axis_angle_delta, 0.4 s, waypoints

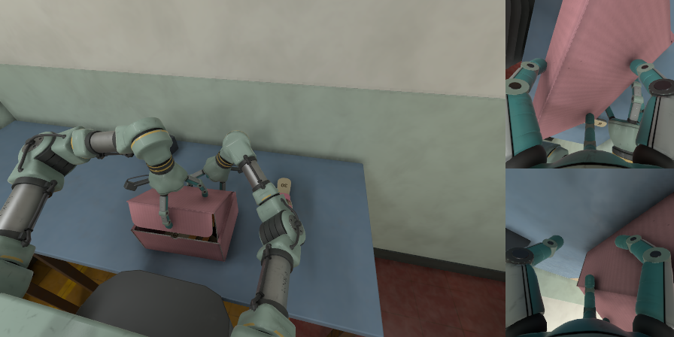R 575 77 78, -7 56 -83, -100 -8 3, 86, tips 0 -52 146, 44 25 146, -44 25 146. L 432 79 175, 5 0 -100, 45 89 3, 130, tips 0 72 147, 65 -37 146, -63 -36 147. Base. Camera 81 -241 721, 68 19 -71, 23 -97 -4

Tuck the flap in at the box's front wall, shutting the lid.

right position: 0.0 0.0 0.0; rotation: 0.50 -0.09 -0.86 0.1; gripper: 8.7; thumb: 0.0 0.0 0.0; index: 0.0 0.2 0.0; middle: 0.0 0.0 0.0
left position: -0.5 0.0 -2.2; rotation: 0.06 -1.00 0.00 9.6; gripper: 11.3; thumb: 0.0 0.0 0.0; index: -1.1 0.5 0.2; middle: 0.0 0.0 0.0
base: 0.0 0.0 0.0
